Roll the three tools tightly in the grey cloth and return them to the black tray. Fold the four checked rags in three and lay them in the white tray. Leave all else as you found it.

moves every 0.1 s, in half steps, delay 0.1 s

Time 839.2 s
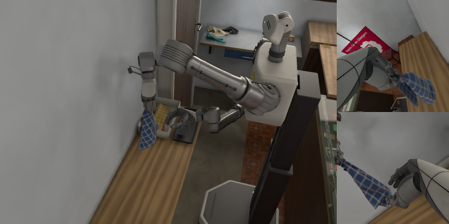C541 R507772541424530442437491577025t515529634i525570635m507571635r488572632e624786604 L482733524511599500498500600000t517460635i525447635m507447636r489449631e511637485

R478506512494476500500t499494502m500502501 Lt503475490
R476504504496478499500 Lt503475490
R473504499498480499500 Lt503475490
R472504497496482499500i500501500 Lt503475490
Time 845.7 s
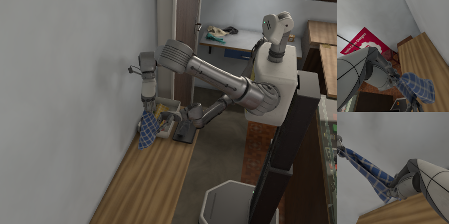C541 R492775535447527420416496554000t517541636i524553635m508553636r488551631e606781616 L481733524510599500501500600000t517460635i525447635m507447636r489449631e512637484

R505478526516490490500t504534486e443452581 L491496498500530508500t503475490
R504474530519490487500t504534486 L491496496501532510500t503475490
R504472530520490489500t504534486 L492496494503532512500t503475490
R503470528520488489500t504534486 L494498493503534512500t503475490
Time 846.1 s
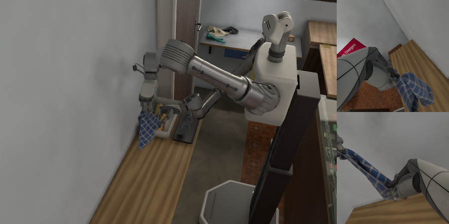C541 R493771541455541421413497548000t517541636i524553635m508553636r488551631e596772631 L479733524504600499523500597000t517460635i525447635m507447636r489449631e512635482

R501470527520488489500t504534486 L496498493503534510500t503475490
R499470527522488488500t504534486 L496500493504534507500t503475490
R497470528522490490500t504534486e444418554 L497502495506534509500t503475490
R497468528520490491500t504534486 L498502494506532509500t503475490
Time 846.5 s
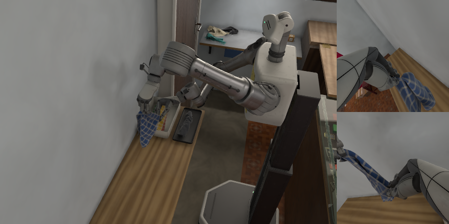C541 R493766548465556425409497540000t517541636i524553635m508553636r488551631e585758645 L477733522498600501547500588000t517460635i525447635m507447636r489449631e513634475

R495466528520488491500t504533486 L500502494504532509500t503475490
R493466527522488490500t504533486 L502504493506534509500t503475490
R492466525523488492500t504533486 L503504495508534506500t503475490
R492466523521488492500t504534486 L503504495508532506500t503475490e497532443
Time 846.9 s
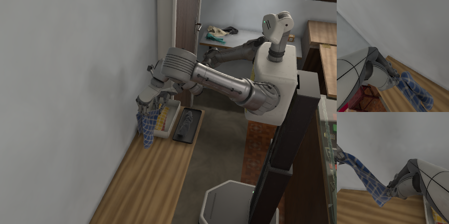C541 R492760554475569432405498533000t517541636i525553635m508553636r488551631e575740654 L476734522493599507568500573000t517460635i525447635m507447636r489449631e514634466

R490466523521488492500t504534486 L505506495508532506500t503475490
R487464522523490492500t504534486 L505508497508534506500t503475490
R489464520521490492500t504533486 L506506498508532506500t503475490e502534444
R490472517517490495500t504533486 L506504498507526504500t503475490
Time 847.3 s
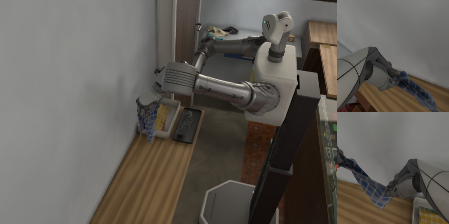C541 R489753559485580442403499525000t517542636i525553635m508553636r488551631e567723659 L476736522491599514584500554000t517460635i525447635m507447636r489449631e515640454

R493478512514492496500t504533486e480444503 L506504498507520502500t503475490e501534458
R498486507508496498500t504534486 Lt503475490
Rt504533486 L502500499502502501500t503475490
Rt504533486 Lt503475490
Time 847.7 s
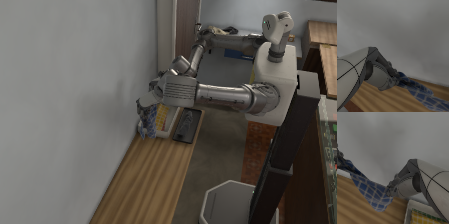C541 R488750561489585448402500520000t517541636i525553635m508553636r488551631e563711660 L477737522491598518590500543000t517460635i525447635m507447636r489449631e515645446

Rt504534486 Lt503475490
Rt504534486 Lt503475490
Rt504534486 Lt503475490
Rt504534486 Lt503475490
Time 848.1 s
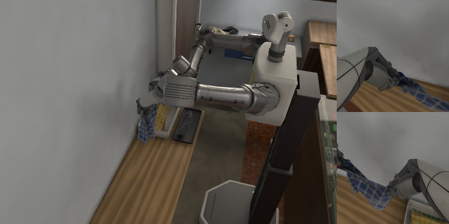C541 R488750562489585448402500520000t517541636i524553635m508554636r488551631e563711660 L477737522491598519590500543000t517460635i525447635m507447636r489449631e515646445

Rt504534486m498490495 Lt503475490
Rt504534486 Lt503475490
Rt504534486 Lt503475490
Rt504534486 Lt503475490
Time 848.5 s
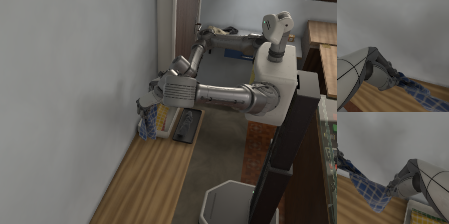C541 R488750562489585448402500520000t517541636i525553635m508553636r488551631e563711660 L477737522491598519590500544000t517460635i525447635m507447636r489449631e515646445

Rt504534486 Lt503475490
Rt504534486 Lt503475490
Rt504534486 Lt503475490
Rt504534486 Lt503475490
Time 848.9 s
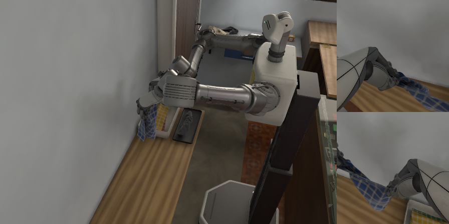C541 R488750562489585448402500520000t517541636i525553635m508553636r488551631e563711660 L477737522491598519590500544000t517460635i525447635m507447636r489449631e515646445

Rt504534486 Lt503475490
Rt504534486 Lt503475490
Rt504534486 Lt503475490
Rt504534486 Lt503475490
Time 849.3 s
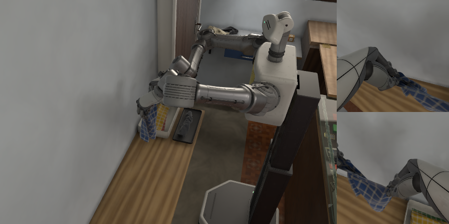C541 R488750562489585448402500520000t517541636i525553635m508553636r488551631e563711660 L477737522491598519590500544000t517460635i525447635m507447636r489449631e515646445

Rt504534486 Lt503475490
Rt504534486 Lt503475490
Rt504534486 Lt503475490
Rt504534486 Lt503475490
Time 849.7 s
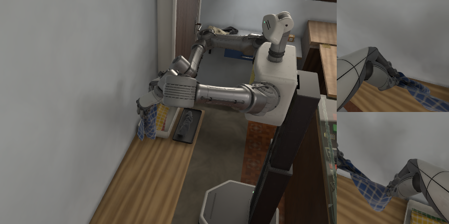C541 R488750562489585448402500520000t517541636i525553635m508553636r488551631e563711660 L477737522491598519590500544000t517460635i525447635m507447636r489449631e515646445

Rt504534486 Lt503475490
Rt504534486 Lt503475490
Rt504534486 Lt503475490
Rt504534486 Lt503475490
